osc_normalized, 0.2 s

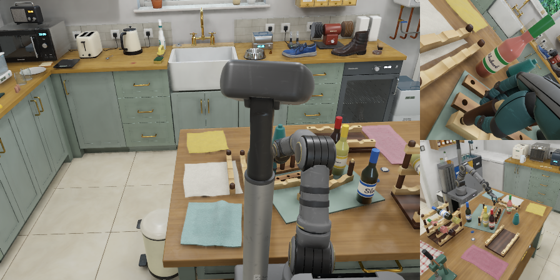R 571 9 95, 3 -3 -100, 100 2 3, 14, tips 13 27 104, 21 53 105, 6 53 106. Base. Camera -539 232 908, 86 2 -51, 0 -100 -4

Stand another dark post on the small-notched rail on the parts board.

[0.000, 0.002, -0.028, 0.000, 0.000, 0.000, 0.99, 0.000, 0.000, 0.000, 0.000, 0.000, 0.000, 0.000, 0.000, 0.000, 0.000, 0.000, 0.000]
